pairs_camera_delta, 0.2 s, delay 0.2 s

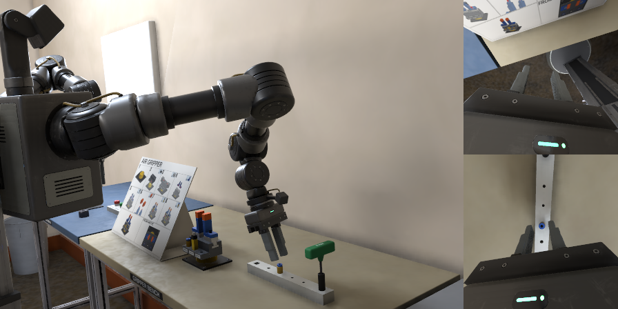R 118 251 1221, 32 95 -8, -64 15 -76, 31. L -425 90 1559, 7 99 14, 9 13 -99, 44. Base. Camera 500, -7 -99 -14

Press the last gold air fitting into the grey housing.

R: position x=+1 y=+14 z=+1 rotation rx=+0.0 ry=-0.1 rz=+0.0 | L: position x=+0 y=+0 z=+0 | base forward=+0 left=+0 turn_left=+0.0
